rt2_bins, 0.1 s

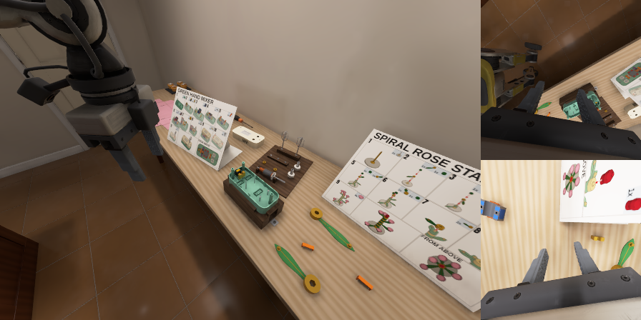R 179 -602 119, 11 16 -98, 82 -57 0, 48. L 330 200 344, 0 0 -100, 100 0 0, 60. Base. Head 5 42. Camera 123 7 547, 74 6 -67, 8 -100 0

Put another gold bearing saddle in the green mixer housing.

0 142 115 123 129 127 111 143 128 128 128 128 128 128 117 128 128 128 128 128
